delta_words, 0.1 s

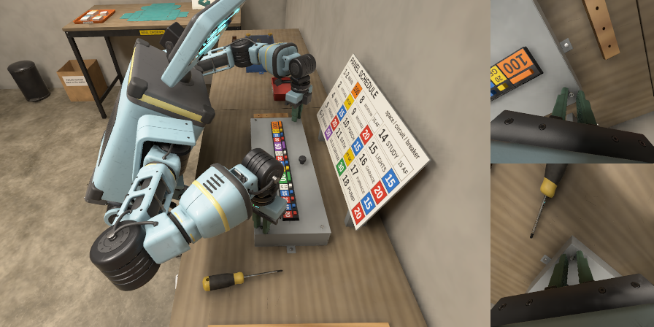R 28 630 436, 1 100 0, -80 1 60, 18. L 186 629 943, 0 100 1, 64 -1 76, 17. Base. Camera 1565, -2 68 73, 100 2 0

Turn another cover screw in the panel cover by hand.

R down 1 away 1 ccw 18 open 1 L left 1 down 2 near 2 ccw 18 open 1 B500500500
